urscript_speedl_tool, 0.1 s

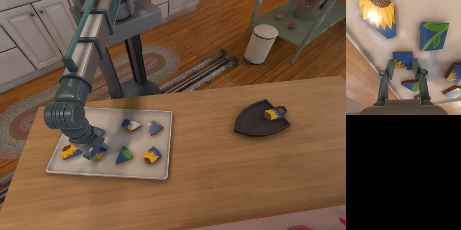R -274 599 256, 0 100 0, 40 0 92, 44. Camera 627, -1 82 57, 100 1 0

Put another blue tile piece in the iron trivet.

speedl(in_tool([0.000, 0.000, -0.040, 0.00, 0.00, 0.00]), a=5)
rq_move(163)
